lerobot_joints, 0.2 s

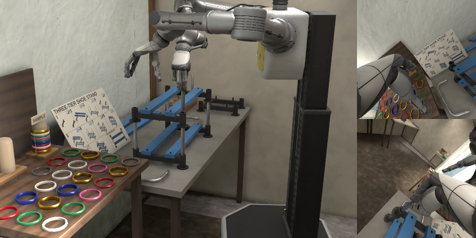R joints 102 27 -96 119 62 -36 49, 455 193 360, 0 -1 -100, 18 98 -1, 7, tips 16 37 134, 26 59 135, 7 61 135, -11 47 60. L joints 73 90 -67 110 -97 50 -151, 595 322 433, 7 -2 -100, -97 25 -7, 104, tips 9 10 133, 25 -112 135, 6 -113 135, -11 -113 131. Torso joints 740. Base. Camera 355 2009 809, 6 -95 -31, -100 -7 0
{"right_j1.pos": 101.6, "right_j2.pos": 27.0, "right_j3.pos": -95.6, "right_j4.pos": 118.6, "right_j5.pos": 62.4, "right_j6.pos": -36.2, "right_j7.pos": 49.5, "right_grip.pos": 7, "right_thumb_x.pos": 16.3, "right_thumb_y.pos": 36.9, "right_thumb_z.pos": 133.7, "right_index_x.pos": 26.2, "right_index_y.pos": 59.4, "right_index_z.pos": 135.4, "right_middle_x.pos": 7.1, "right_middle_y.pos": 60.6, "right_middle_z.pos": 135.2, "right_ring_x.pos": -10.7, "right_ring_y.pos": 47.0, "right_ring_z.pos": 60.2, "left_j1.pos": 72.6, "left_j2.pos": 90.1, "left_j3.pos": -66.7, "left_j4.pos": 109.6, "left_j5.pos": -97.2, "left_j6.pos": 50.3, "left_j7.pos": -151.1, "left_grip.pos": 100, "left_thumb_x.pos": 8.8, "left_thumb_y.pos": 9.9, "left_thumb_z.pos": 133.1, "left_index_x.pos": 24.9, "left_index_y.pos": -112.5, "left_index_z.pos": 134.8, "left_middle_x.pos": 6.5, "left_middle_y.pos": -112.6, "left_middle_z.pos": 135.3, "left_ring_x.pos": -11.4, "left_ring_y.pos": -113.2, "left_ring_z.pos": 131.3, "t1.pos": 740.3, "forward.pos": 0.0, "left.pos": 0.0, "turn_left.pos": 0.0}

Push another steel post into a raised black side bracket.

{"right_j1.pos": 100.7, "right_j2.pos": 26.7, "right_j3.pos": -95.9, "right_j4.pos": 118.3, "right_j5.pos": 61.3, "right_j6.pos": -36.3, "right_j7.pos": 49.7, "right_grip.pos": 0, "right_thumb_x.pos": 10.4, "right_thumb_y.pos": 52.1, "right_thumb_z.pos": 128.5, "right_index_x.pos": 23.5, "right_index_y.pos": 51.6, "right_index_z.pos": 132.6, "right_middle_x.pos": 6.4, "right_middle_y.pos": 53.9, "right_middle_z.pos": 132.0, "right_ring_x.pos": -10.7, "right_ring_y.pos": 47.1, "right_ring_z.pos": 60.2, "left_j1.pos": 72.6, "left_j2.pos": 90.0, "left_j3.pos": -66.7, "left_j4.pos": 109.6, "left_j5.pos": -97.2, "left_j6.pos": 50.3, "left_j7.pos": -151.1, "left_grip.pos": 100, "left_thumb_x.pos": 8.8, "left_thumb_y.pos": 9.9, "left_thumb_z.pos": 133.1, "left_index_x.pos": 24.9, "left_index_y.pos": -112.4, "left_index_z.pos": 134.9, "left_middle_x.pos": 6.5, "left_middle_y.pos": -112.6, "left_middle_z.pos": 135.3, "left_ring_x.pos": -11.4, "left_ring_y.pos": -113.2, "left_ring_z.pos": 131.3, "t1.pos": 740.3, "forward.pos": 0.0, "left.pos": 0.0, "turn_left.pos": 0.0}
